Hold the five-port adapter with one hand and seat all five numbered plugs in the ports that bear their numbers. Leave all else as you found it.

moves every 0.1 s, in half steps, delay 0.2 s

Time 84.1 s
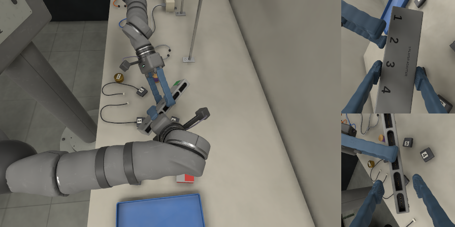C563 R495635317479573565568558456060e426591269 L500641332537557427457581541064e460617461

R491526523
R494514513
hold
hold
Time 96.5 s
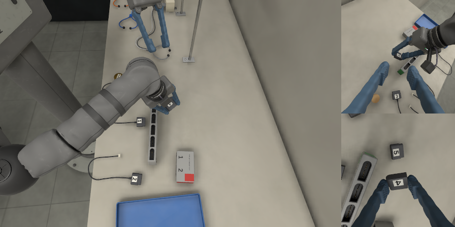C563 R506653338533592521577461550039e424598269 L494610368530573438421483441038e458607477

R490476517533534504500 L500502500497488512500
R491476515533534504500e471542489 L498500499497488512500
R491476518533536504500 L500500500497490512500
R491476518531536503500 L500500500495490511500
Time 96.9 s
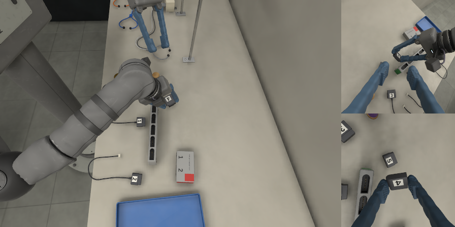C563 R504649341536588531586456525039e420602266 L494610368529573438427476437038e458608476

R491476515531536503500 L500500500494490513500
R491476515533534504500 L498500499494488513500
R491476515533534504500 L500504496497488512500
R490476517533534504500 L504512490498490511500
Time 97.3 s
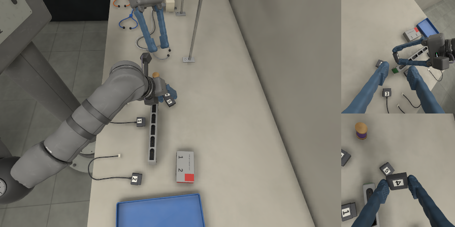C563 R502645344542582538590456497039e415609265 L494610368528573438433469433038e458609476

R490474517533536504500 L510530476498492508500
R491474515531536503500 L517548461e499536464
R492476514530534504500 L521564447
R494478513528530503500 L523568444
